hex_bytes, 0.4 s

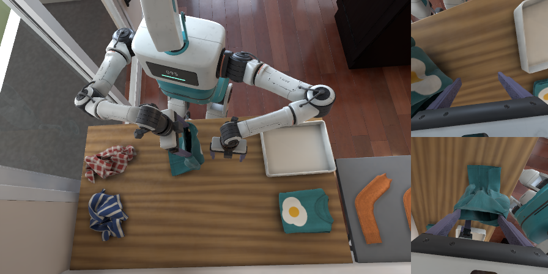R -132 828 252, 28 96 3, -12 0 99, 112. L 28 963 209, -2 99 -10, 99 1 -11, 110. Base. Camera 1899, -7 95 30, 100 7 0

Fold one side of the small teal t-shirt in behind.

82F8006A27F885A7E61EA83082D81E8497A0B6723F800800800
